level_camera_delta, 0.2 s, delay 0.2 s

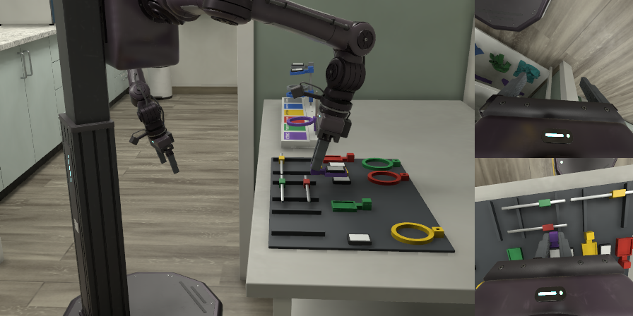R 173 420 1164, -26 97 3, 10 0 100, 17. L -250 667 1845, 26 96 14, -48 0 88, 110. Base. Camera 1305, 0 33 94, 100 1 0

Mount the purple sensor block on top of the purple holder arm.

R484479527500467500483 L500500500500500500500 B500500500
